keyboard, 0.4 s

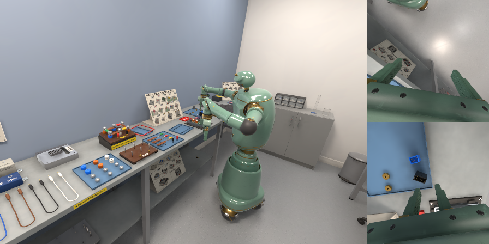R 240 529 1779, 0 100 -1, 86 0 -51, 32. L 181 504 1066, -1 100 0, -7 0 -100, 110. Base. Camera 627, 2 37 93, 100 -7 0

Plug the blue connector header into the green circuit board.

R> d15 f14 w55 q1
